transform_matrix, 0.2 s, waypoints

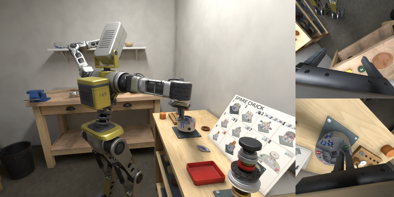R 308 -382 108, 21 0 -98, -3 100 0, 7. L 331 316 410, 0 0 -100, 0 100 0, 110. Base. Camera -552 -799 509, 74 60 -28, 62 -78 -3
right matrix: -0.977 -0.030 0.210 0.308 -0.030 1.000 0.004 -0.382 -0.210 -0.002 -0.978 0.108; gripper: 0.007
left matrix: -1.000 -0.001 0.000 0.331 -0.001 1.000 -0.001 0.316 0.000 -0.001 -1.000 0.410; gripper: 0.110
base: 0.000 0.000 0.000

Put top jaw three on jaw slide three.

right matrix: -0.977 -0.030 0.210 0.307 -0.030 1.000 0.004 -0.382 -0.210 -0.003 -0.978 0.108; gripper: 0.000
